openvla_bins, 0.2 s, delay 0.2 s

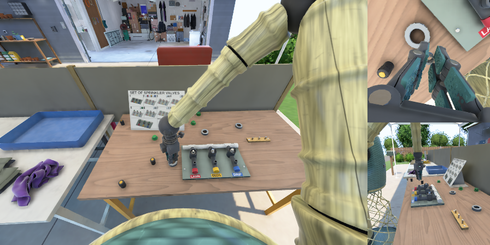R -61 188 648, -1 76 65, 50 57 -65, 11. Base. Head 0 41. Camera 666, 0 -76 -65

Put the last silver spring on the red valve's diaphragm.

158 114 137 128 128 128 21 128 128 128 128 128
